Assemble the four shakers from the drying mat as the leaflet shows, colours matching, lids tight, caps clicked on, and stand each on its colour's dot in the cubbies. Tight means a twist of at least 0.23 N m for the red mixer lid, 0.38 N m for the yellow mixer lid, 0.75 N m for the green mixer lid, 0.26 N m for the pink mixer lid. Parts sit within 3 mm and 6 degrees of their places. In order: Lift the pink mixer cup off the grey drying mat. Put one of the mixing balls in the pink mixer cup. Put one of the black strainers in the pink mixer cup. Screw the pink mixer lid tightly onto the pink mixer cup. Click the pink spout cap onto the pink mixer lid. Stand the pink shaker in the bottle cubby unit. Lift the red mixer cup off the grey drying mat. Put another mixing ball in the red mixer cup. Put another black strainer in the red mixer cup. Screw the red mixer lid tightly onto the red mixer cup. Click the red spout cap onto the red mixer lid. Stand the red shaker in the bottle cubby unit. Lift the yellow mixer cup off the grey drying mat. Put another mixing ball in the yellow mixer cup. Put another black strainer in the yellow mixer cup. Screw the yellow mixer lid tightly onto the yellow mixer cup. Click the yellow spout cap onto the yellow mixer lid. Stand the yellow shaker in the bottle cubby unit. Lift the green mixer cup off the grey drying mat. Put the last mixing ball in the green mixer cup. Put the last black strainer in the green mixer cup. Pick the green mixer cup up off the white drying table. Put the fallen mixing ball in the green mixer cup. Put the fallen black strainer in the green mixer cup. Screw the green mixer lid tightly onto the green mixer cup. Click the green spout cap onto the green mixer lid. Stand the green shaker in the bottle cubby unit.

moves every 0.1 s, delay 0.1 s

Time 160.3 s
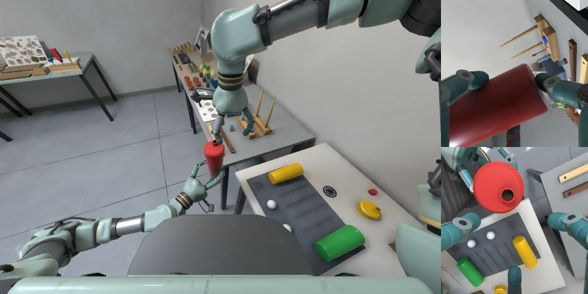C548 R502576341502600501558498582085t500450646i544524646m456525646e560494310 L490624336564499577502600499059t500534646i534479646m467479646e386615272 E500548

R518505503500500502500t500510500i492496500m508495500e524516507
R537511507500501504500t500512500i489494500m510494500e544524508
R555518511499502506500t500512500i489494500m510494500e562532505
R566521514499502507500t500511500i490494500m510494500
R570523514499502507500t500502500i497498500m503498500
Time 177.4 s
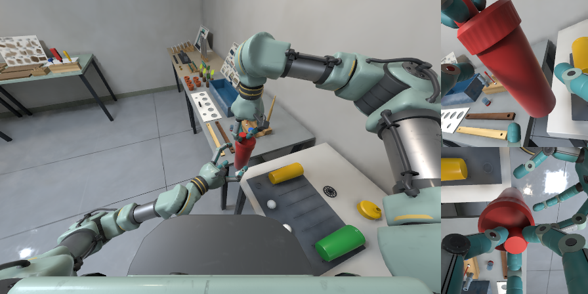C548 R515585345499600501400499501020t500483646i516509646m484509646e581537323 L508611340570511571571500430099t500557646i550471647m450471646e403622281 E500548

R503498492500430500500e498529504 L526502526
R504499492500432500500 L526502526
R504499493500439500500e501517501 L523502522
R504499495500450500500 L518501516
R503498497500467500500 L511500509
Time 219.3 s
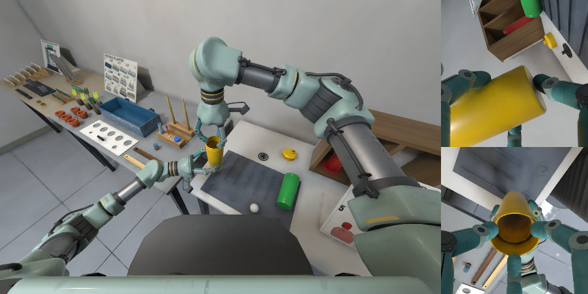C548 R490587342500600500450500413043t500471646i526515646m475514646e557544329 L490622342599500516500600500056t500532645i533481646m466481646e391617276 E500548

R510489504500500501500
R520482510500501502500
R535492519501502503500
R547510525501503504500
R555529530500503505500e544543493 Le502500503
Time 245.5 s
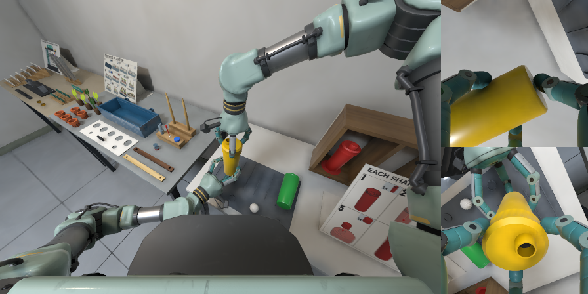C548 R505593340502600500515500599065t500461646i536520646m466523646e562502315 L506624339567502574500600498056t500532646i532482645m466481646e398618282 E500548

Ri460485483m533475482
R501500500500507500500 L500499499
R501500500 Li467509487
Rt500526491i458487482m531473482 Li468509488
Lt499493498i469508488
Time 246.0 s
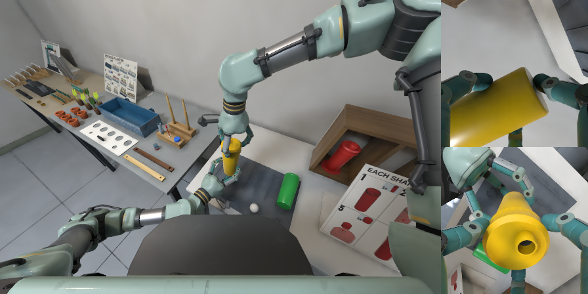C548 R505593340502600499540500592065t500461646i538519646m469524646e563503315 L506624339565502576500600498055t500532646i530482644m465481647e399619282 E500548

Rt500514497i478491494m517486494 Lt499493498
Rt500501500i500499500m501501500 Lt499493498
Rt500499500i501501500m499502500 Lt499493498
Rt500498500i501502500m497502500 Lt499493498i470508489
Rt500498500i501503500m496501500 Lt499493498
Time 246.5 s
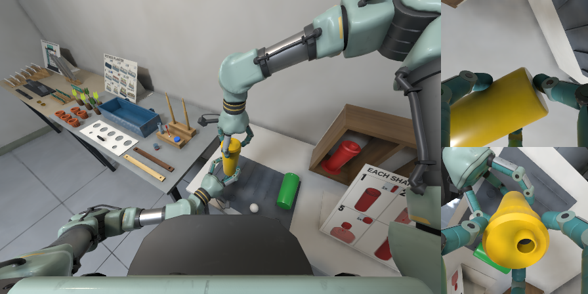C548 R505593340502600499540500592069t500458646i541518646m469525646e563503315 L506625339565502576500600498055t500532646i530482644m465481647e399619282 E500548

Rt500493500i505505500m492503500 Lt499493498i469508488
Rt500493500i504506500m491501501 Lt499493498i468509488
Rt500494500i501504500m493500501 Lt499493498i469508488
Rm496499500 Lt499493498i470507489
Rt500500501m498499500 Lt499493498
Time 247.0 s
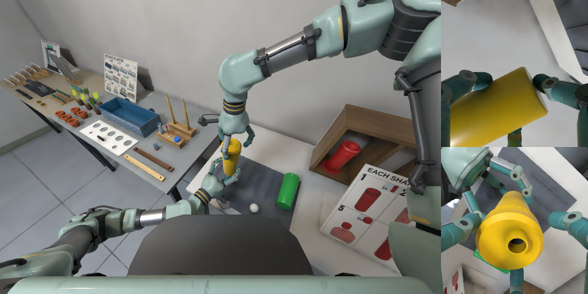C548 R505593340502600500541499591084t500449646i545525646m459527646e562503315 L506624339564501577500600498055t500532646i532482645m466480646e399619281 E500548

R501496498t500501500 Lt499493498
R501490498m499499500 Lt499493498
R500484498t500501500 Lt499493498
R500478499 Lt499493498
R500475499 Lt499493498
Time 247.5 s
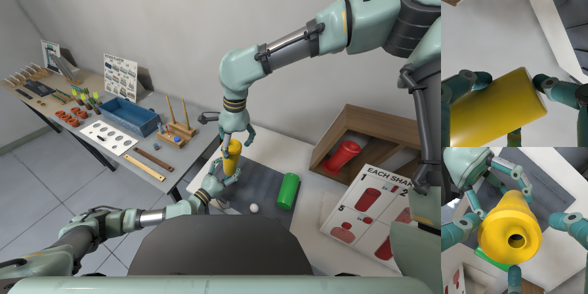C548 R505590340502600500541499591085t500450647i544525646m457525646e563502314 L506624339564501577500600498055t500531646i532482645m466480646e399620281 E500548

R500473499 Lt499493498
R501475499 L494497499t499493498
R500477499 L482493499500499500500t499493498
R500482499 L465489500t499493498
L450485500500498500500t499493498
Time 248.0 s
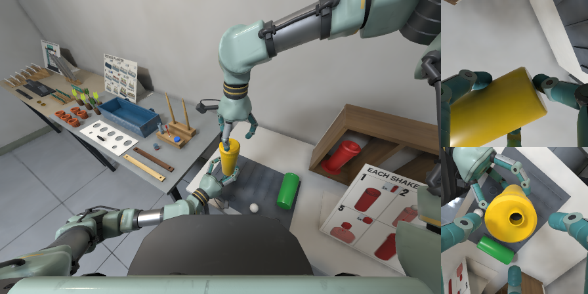C548 R505580340502600500541499591084t500450647i544525646m457525646e563496310 L501623339564501577500600498055t500531646i532482645m466480646e395618280 E500548

L441482501500498500500t499493498
L437481500500498500500t499493498
L441482500500498500500t499493498
L449484500t499493498
L463488500t499493498
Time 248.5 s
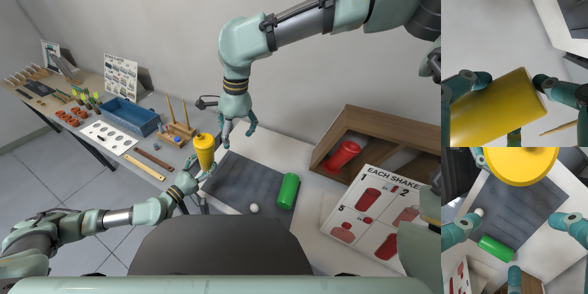C548 R505579340502600500541499591084t500450647i544525646m457525646e564496310 L480618340562502579500600498055t500531646i532482645m466480646e379607275 E500548

L479492500t499493498i469507489
Lt499493498
R502499499 Lt499493498
Lt499493498
L501498498500499500500t499493498
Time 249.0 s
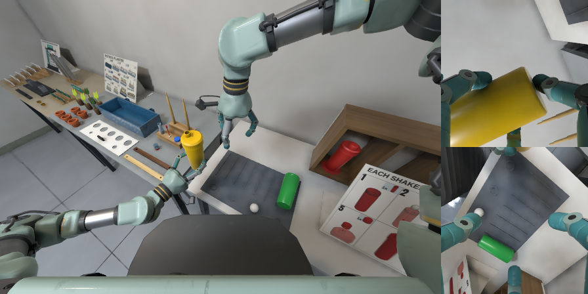C548 R505579340502600500541499591084t500450647i544525646m457525646e564496310 L473615340562502579500600498055t500531646i532482645m467480646e372600271 E500548

Lt499493498
Lt499493498
L501499499t499493498
Lt499493498
Lt499493498
R502499499 Lt499493498
R503500500 Lt499493498
Lt499493498
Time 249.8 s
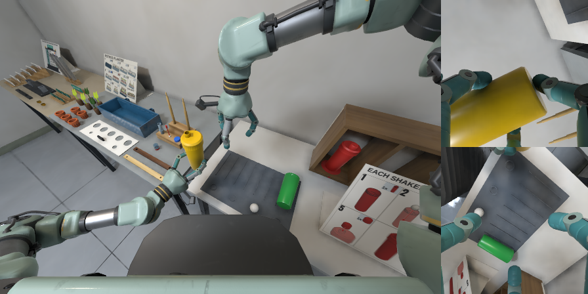C548 R505579340502600500541499591084t500450647i544525646m457525646e564496310 L473615340561502579500600498055t500531646i532482645m467480646e372601271 E500548

Lt499493498
Lt499493498
Lt499493498
Lt499493498
Lt499493498
Lt499493498 B500498495
Lt499493498 B499495485
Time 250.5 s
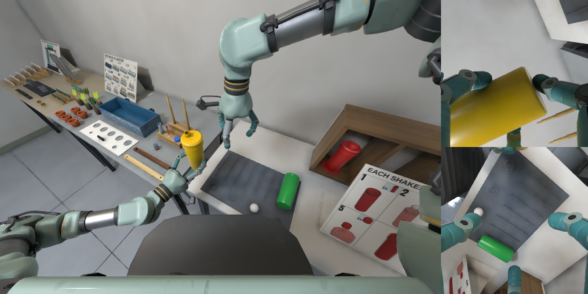C548 R506579340502600500541499591084t500450647i544525646m457525646e564496310 L473615340561502579500600498055t500531646i532482645m467480646e372601271 E500548

Lt499493498 B498490472
Lt499493498 B496485459
Lt499493498 B495480446
Lt499493498 B494476435
Lt499493498 B493474427
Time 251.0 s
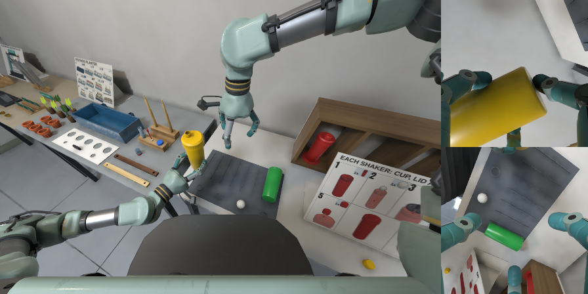C548 R506579340502600500541499591084t500450647i544525646m457525646e565496310 L473615340561502579500600498055t500531646i532482645m467480646e373601271 E500548

Lt499493498 B493472422
Lt499493498 B492470417
Lt499493498 B492469415
Lt499493498 B491470416
Lt499493498m535509485 B492472420
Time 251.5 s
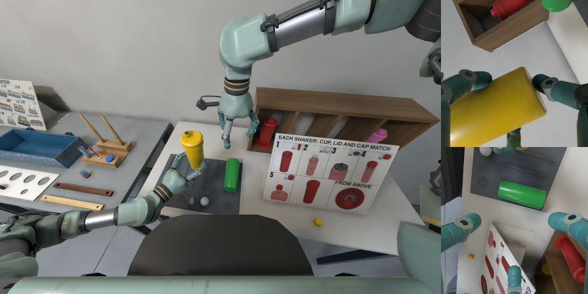C548 R506579340502600500541500591084t500450647i544525646m457525646e564496310 L473615340561502579500600498055t500531646i532482645m467480646e372601270 E500548

Lt499493498 B493473425
Lt499493498 B494476432
Lt499493498 B495479442
Lt499493498 B496483454
Lt499493498 B497488466
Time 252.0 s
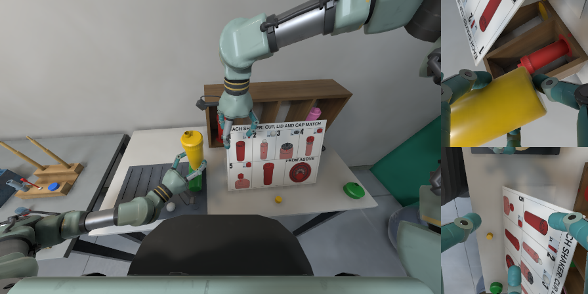C548 R505579340502600500541500591084t500450647i544525646m457525646e563496310 L472615340561502579500600498055t500531646i532482645m467480646e371601271 E500548

Lt499493498 B498493480
Lt499493498
Lt499493498
Lt499493498
Lt499493498
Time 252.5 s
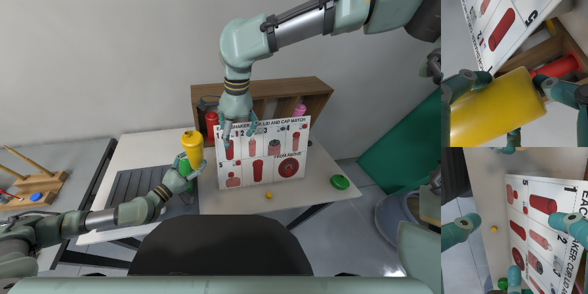C548 R506579340502600500541499591084t500450647i544525646m457525646e564496310 L473615340561502579500600498055t500531646i532482645m467480646e372601271 E500548

Lt499493498
Lt499493498
Lt499493498
Lt499493498
Lt499493498
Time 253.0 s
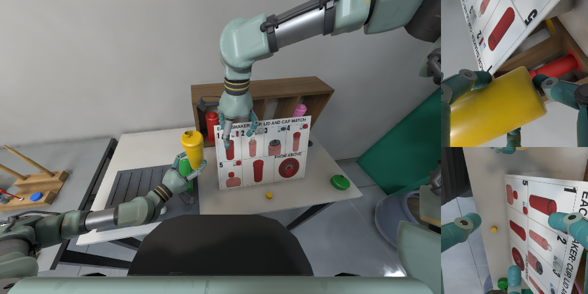C548 R506579340502600500541499591084t500450647i544525646m457525646e564496310 L473615340561502579500600498055t500531646i532482645m467480646e372601271 E500548

Lt499493498
Lt499493498
Lt499493498
Lt499493498
R506504497500499501500t500507500i494497500m506497500 Lt499493498
R516517494498497504500t500512500i489494500m510494500 Lt499493498
R528531490497494506500t500512500i489494500m510494500 Lt499493498
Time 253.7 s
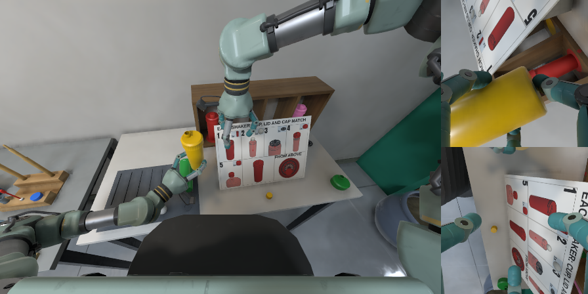C548 R506580340502600500540500591078t500454647i541524646m460524646e566497311 L473615340561502579500600498055t500531646i532482645m467480646e372601271 E500548

R539544487496492508500t500512500i490494500m510494500 Lt499493498
R544550484496491508500t500502500i495497500m504497500 Lt499493498
R546553481497492507500t500511497i487493496m513493496 Lt499493498
R544554479498493505500t500505500i496498500m504498500 Lt499493498
R543554477499494503500t500502500i499499500m501499500 Lt499493498
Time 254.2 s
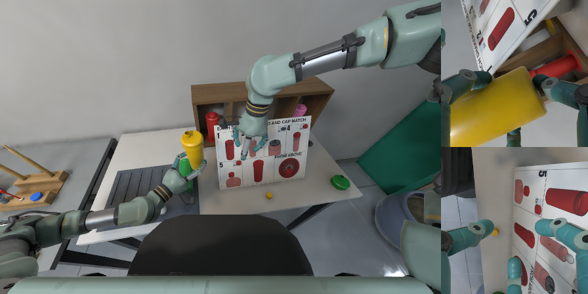C548 R519595336493600495531507595050t500467646i528516646m472516646e582508312 L473615340561502579500600498055t500531646i532482645m467480646e372601271 E500548

R541554475501495501500t500510497i487492496m513492496 Lt499493498
R541554474502496498500t500502500i498499500m501499500e538545495 Lt499493498
R540554474503497496500t500498501i502501502m498502502e534547495 Lt499493498
R538555476504498494500i507504503m493504503e533555495 Lt499493498
R534553480505498494500e523551496 Lt499493498
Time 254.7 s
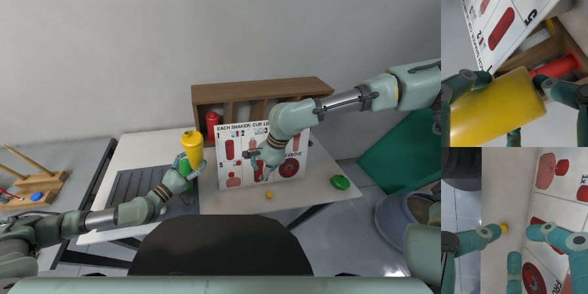C548 R537619326493600496525506597039t500472646i523513646m476514646e601529310 L473615340561502579500600498055t500531646i532482645m467480646e372601271 E500548

R524549486504499494500e514544500 Lt499493498
R515540491503499495500 Lt499493498
R507525495 Lt499493498
Lt499493498
Lt499493498
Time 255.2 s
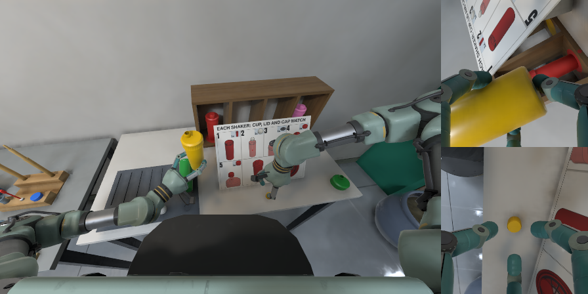C548 R545637321500600500523500597043t500470647i526515647m474515647e604542310 L473615340561502579500600498055t500531646i532482645m467480646e372601271 E500548

Lt499493498
Lt499493498
R501499500 Lt499493498
R506508502e507515496 Lt499493498
R512519504e513527492 Lt499493498
R515531504 Lt499493498
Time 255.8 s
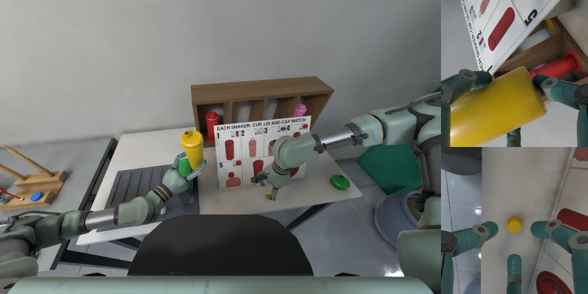C548 R546638322500600500523500597043t500470647i526515647m474515647e605542310 L473616340561502579500600498055t500531646i532482645m467480646e372601271 E500548

R513537503501500501500 Lt499493498
R508536502 Lt499493498
R504531500 Lt499493498
R501523499 Lt499493498
R500515499 Lt499493498
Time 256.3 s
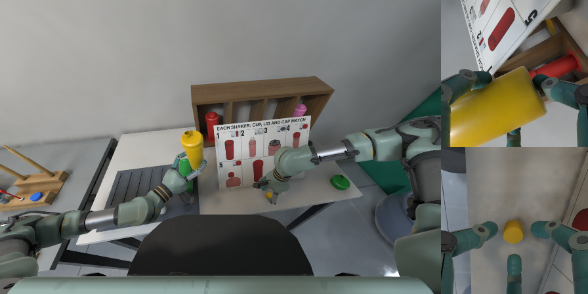C548 R550652323499600500523500597043t500470647i526515647m474515647e608556308 L473615340561502579500600498055t500531646i532482645m467480646e372601271 E500548

R500508499 Lt499493498
R500503499 Lt499493498
Lt499493498
Lt499493498
Lt499493498
Lt499493498
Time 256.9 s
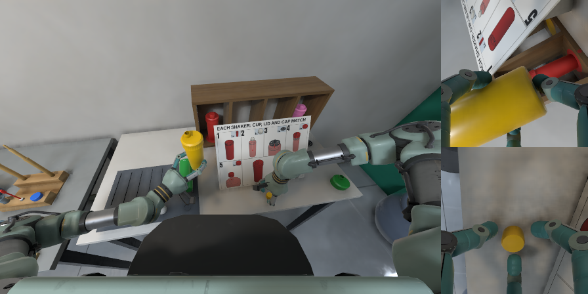C548 R550655323499600501523500597043t500470647i526515647m474515647e607558308 L473615340561502579500600498055t500531646i532482645m467480646e372601271 E500548

Lt499493498
Lt499493498
R499499499 Lt499493498
Lt499493498
Lt499493498
Lt499493498
Lt499493498
Lt499493498
Lt499493498
Rt500507500i494497500m506497500 Lt499493498
Rt500512500i490494500m510494500 Lt499493498
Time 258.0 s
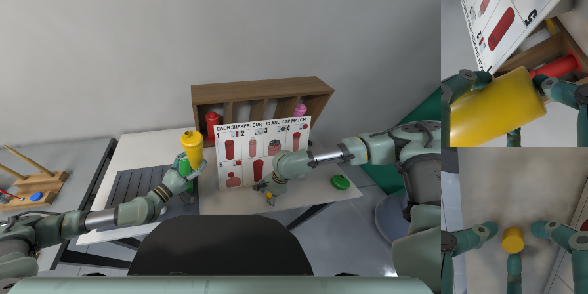C548 R549655323499600501523500597043t500470647i526515647m474515647e607558308 L473615340561502579500600498055t500531646i532482645m467480646e372601271 E500548

Rt500512500i489494500m511494500 Lt499493498
Rt500512500i489494500m511494500 Lt499493498
Rt500504498i495497497m505497497 Lt499493498
Rt500511494i485491491m515491491 Lt499493498
Rt500518489i476486483m524486483 Lt499493498
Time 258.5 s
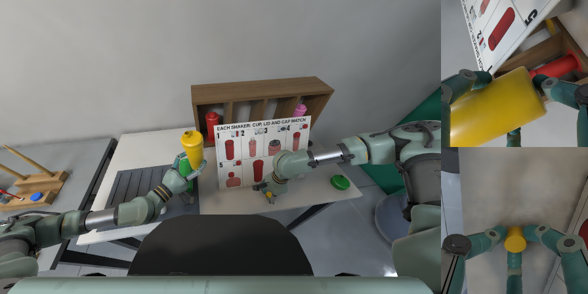C548 R549655323499600501523499597022t500482647i517510647m483510647e607558308 L473615340561502579500600498055t500531646i532482645m467480646e372601271 E500548

Rt500520488i475485482m526485482 Lt499493498
R500492499i475486483m525486483 Lt499493498
R500477499500500499500t500519489 Lt499493498
R498459502500498498500i476486484 Lt499493498
R493442506500494496500 Lt499493498
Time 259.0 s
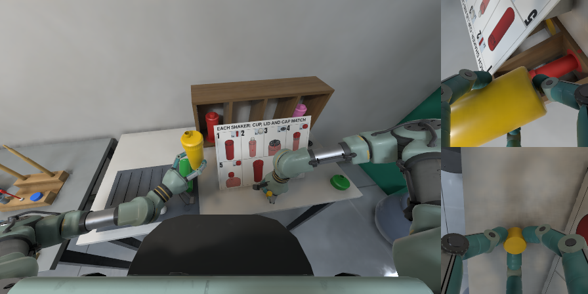C548 R549652323500600501523500597020t500483645i515509646m484509646e607557308 L473615340561502579500600498055t500531646i532482645m467480646e372601271 E500548

R486434511499490495500 Lt499493498
R479430516499487494500 Lt499493498
R475431520498485494500 L503500498500501500500t499493498
R471432522498484494500 L512504494500504500500t499493498
R468434522498483495500 L523509489500508500500t499493498
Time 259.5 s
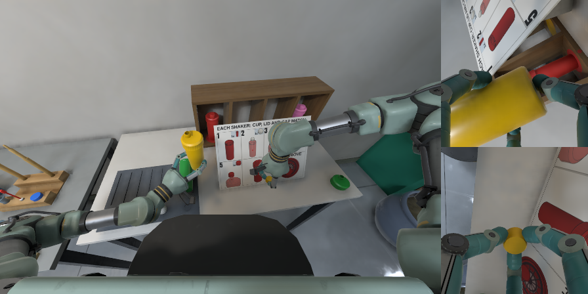C548 R543626329506600500509499600020t500483645i516509646m484509646e602538312 L473616340561502579500600498055t500531646i532482645m467480646e372601271 E500548

R465435521498483496500 L533513484501511501500t499493498
R462436519498482498500 L538515482501513501500t499493498
R459437515497480499500 L539515481501514501500t499493498
R455439511497478501500 L537514482501513500500t499493498
R451442506498477502500 L532512484501511500500t499493498
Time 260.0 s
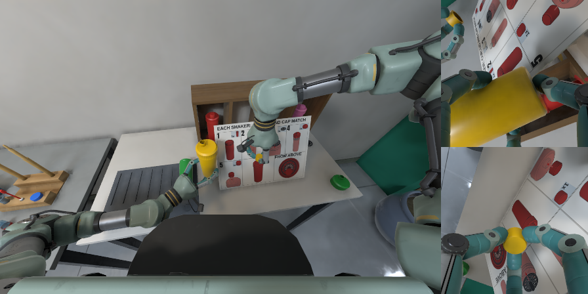C548 R529601337511599499484502599020t500483645i516509646m484509646e587520316 L486621334572501569499600499055t500531646i532482645m467480646e377606273 E500548

R448445501498477503500 L525509487500509500500t499493498
R445449495499476504500 L516505492t499493498
R443452490499475505500 Lt499493498
R441456486499474506500e462489504 Lt499493498
R444464485499476506500 Lt499493498
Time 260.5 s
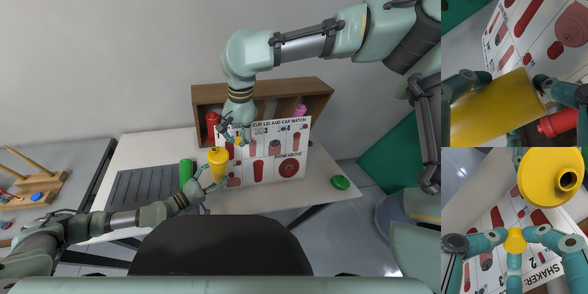C548 R505579336505600500450503586020t500483645i516509646m484509646e568507316 L494625330579501562499600499055t500531646i533482645m467480646e382609275 E500548

R453479486499479505500 Lt499493498
R466493489500485504500 Lt499493498
R481500493500491503500 Lt499493498
Lt499493498
Lt499493498
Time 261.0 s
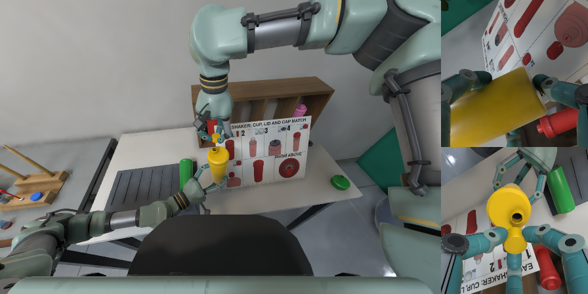C548 R492575333500600500433500574020t500483645i516509646m484509646e560508318 L494625330579501562499600499055t500531646i533482645m467480646e382609275 E500548

Lt499493498
Lt499493498
R501499499500500500500 Lt499493498
Lt499493498
R500502496501500499500 Lt499493498
R498510489504500499500 Lt499493498
R497517485505500499500 Lt499493498
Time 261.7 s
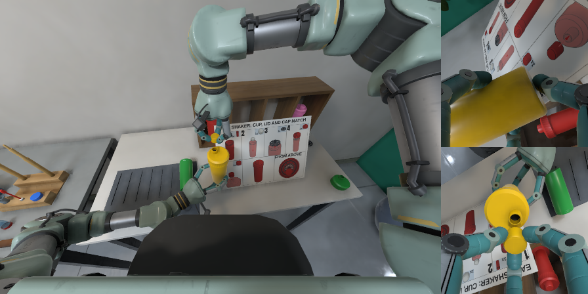C548 R491575333500600500433500574020t500483645i516509646m484509646e559508318 L494625330579501562499600499055t500531646i533482645m467480646e382609275 E500548

R498519488505500499500 Lt499493498
R500517495 Lt499493498
R502513501 Lt499493498
R503511503500500500500 Lt499493498
R503509503i477485484m526486483 Lt499493498
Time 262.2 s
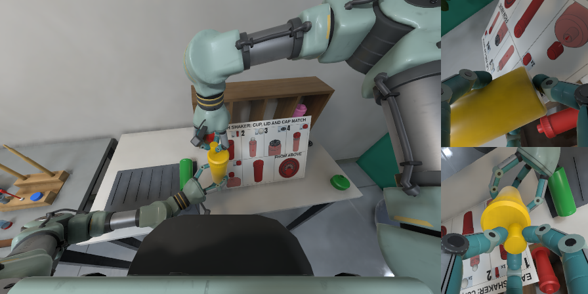C548 R490582330502600505433497574020t500483645i516509646m484509646e558510320 L494625330579501562499600499055t500531646i533482645m467480646e382609275 E500548

R503509502 Lt499493498
R502510500 Lt499493498
R501512498 Lt499493498
R501513498 Lt499493498
R501512498 Lt499493498
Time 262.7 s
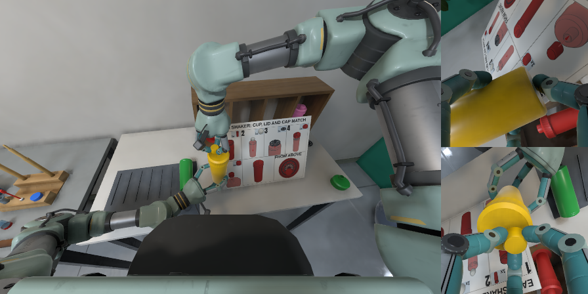C548 R491586331502600505433498574020t500483645i516509646m484509646e558513321 L494625330579501562499600499055t500531646i533482645m467480646e382609275 E500548

R501511498 L501497499501500500500t499492498i467507488
R502510499t500518491i476485484 Lt499491497m534508486
R502508498 Lt499491497
R503504499 Lt499490497
R502498498 Lt499489497
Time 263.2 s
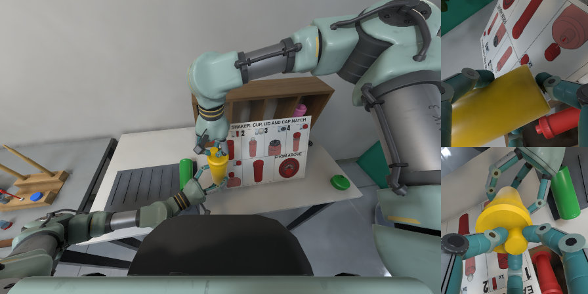C548 R490589331501600505433497574020t500483645i516509646m485510646e558514322 L494626330579502562499600498056t500535647i532486645m467484646e382610275 E500548

R502492498 Lt499488497
R502488498 Lt499488497i468503489
R502487499 Lt499489497
R502490499 Lt499490497
Lt499491497m534507486
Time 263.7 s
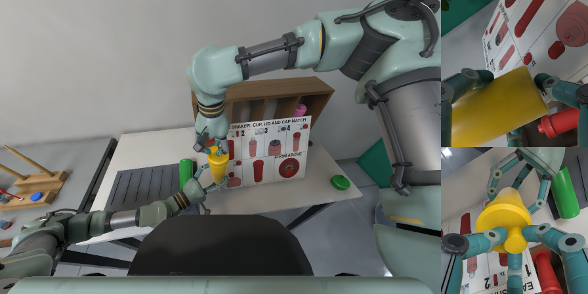C548 R491586331502600505433498574020t500483646i516508646m485509646e558512321 L494624330579501562500600499055t500533646i533484646m467481646e382609275 E500548

Rt500519490i475487484m524485483 Lt499493498
Lt499493498
Lt499493498
Lt499494498i472507490m530509489
Lt500498499i488503497m513504497
Lt500501500i500500501m500500501
Lt500502500i501499500m499499500
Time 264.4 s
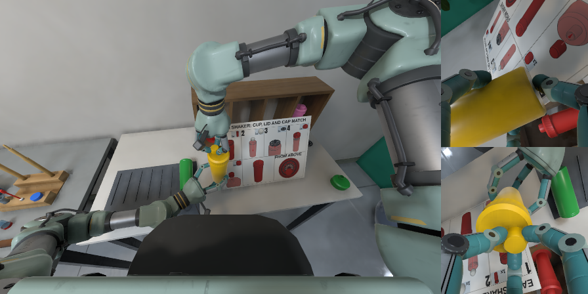C548 R491585331502600505433498574020t500483646i516509646m484509646e558512320 L494624330579500562500600500057t500531645i533481646m466479646e382609275 E500548

Lt500503500i502499500m498499500
Lt500505500i503498499m498499499
Lt500514501i508495500m491496500
Lt500521501i515491500m484492500
Lt500519501m485493501
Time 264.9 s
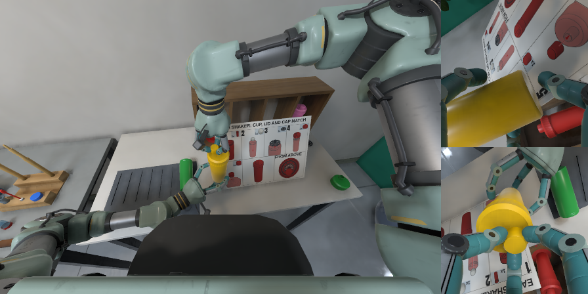C548 R491585331502600505433498574020t500483646i516509646m484509646e558511320 L494624330579501562499600499081t500546647i542476647m456474646e382609275 E500548

Li508495500m492496500
Lt500505500m499500500
hold
L500499498
L494499493
R501498499500499500500 L486499487
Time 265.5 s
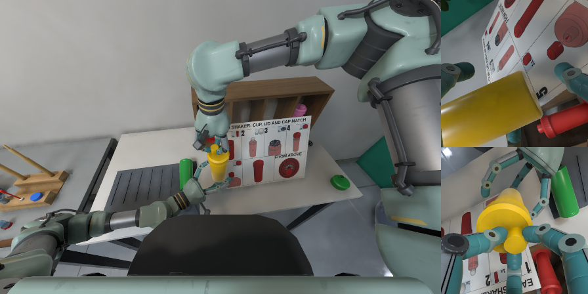C548 R491585331502600505433498574020t500483646i516509646m484509646e558511320 L494624330579501562499600499100t500558647i550471647m449471647e382609275 E500548

R500498498500488500500 L477498480
R499498496500473499500 L472497476500500500500
R499499494500459499500e504525510 L475493482489503493500
R500499493499451499500e505528511 L483488492475506483500e481483488
R501499494499450499500 L490483502463509476500e486484496
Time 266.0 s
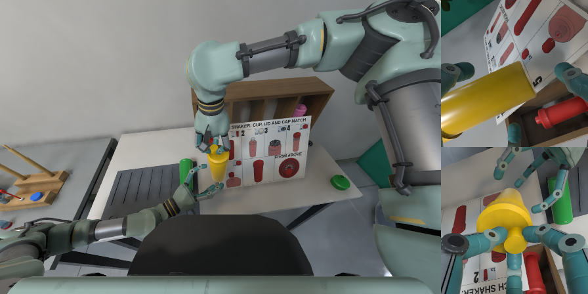C548 R490585330501600505418498558020t500483646i516509646m484509646e559514322 L486624324579501562500600497100t500558647i550471647m450471647e375606268 E500548

R502499495499453499500 L495482507459509475500
R502499495500458499500 L496483507460509477500
R502499494500461499500 L496483506461508479500
R502498494500464499500 L495482506458508479500
R503499495500467499500 L495482507453508479500
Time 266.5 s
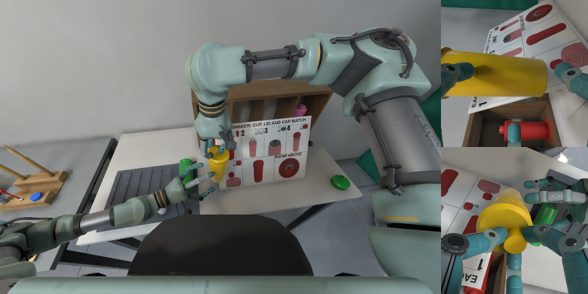C548 R490585328500600504400500499020t500483646i516509646m484509646e561523324 L483618325586504550526581448100t500558647i550471647m450471647e370600266 E500548

R503498496500474499500 L495480508447509478500
R502499498500484499500 L494478509441509477500
L500479509448508481500
R501499499 L510485509465505487500
L522493509
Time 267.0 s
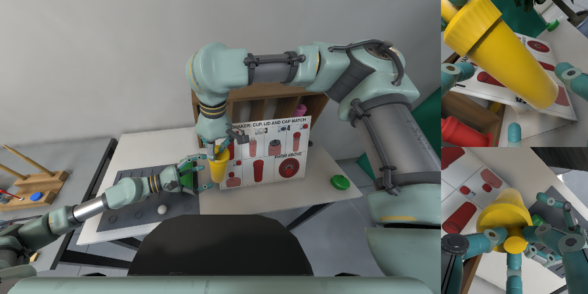C548 R491585327500600504406501466020t500483646i516509646m484509646e561527326 L480611329594509534532512406100t500558647i550471647m450471647e369599268 E500548

L532499509494501498500
R502498498500500501500 L536502510
L538502511
L534502510
L528501509
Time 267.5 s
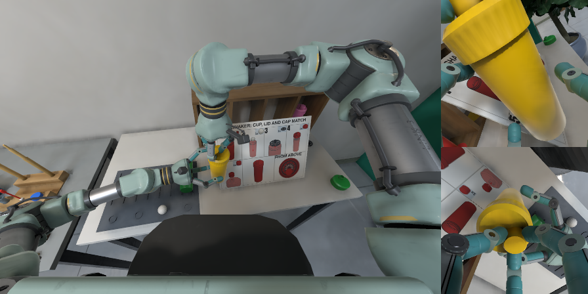C548 R491585327499600504406500466020t500483646i516509646m484509646e562527326 L493611333595508531531502405100t500558647i550471647m450471647e376597283 E500548

L519501505
L511499502
hold
hold
hold
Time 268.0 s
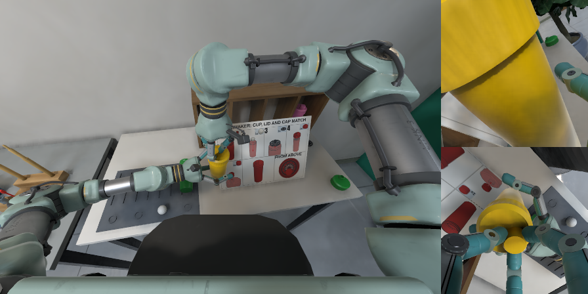C548 R491585327499600504406500466020t500483646i516509646m484509646e561527325 L498611335595509531531502405100t500558647i550471647m450471647e379595289 E500548

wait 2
L503499499
R502499499
L503498499
hold
Rt500519489i476485484m525486483
